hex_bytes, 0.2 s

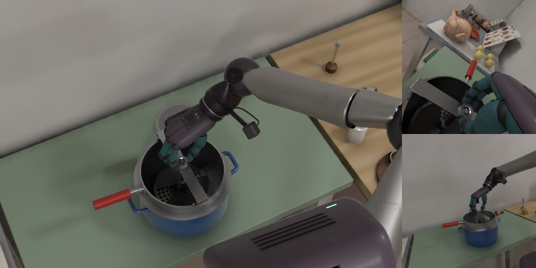R -27 1202 735, -14 99 -8, -89 -16 -44, 18, tips 14 29 124, 23 62 125, 6 62 125, -10 43 56, -22 42 51. Camera 1364, 1 83 56, 100 -1 0

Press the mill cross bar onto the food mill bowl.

8057F08477937FC7FFF6E800800800800800800800800800800800800800800800
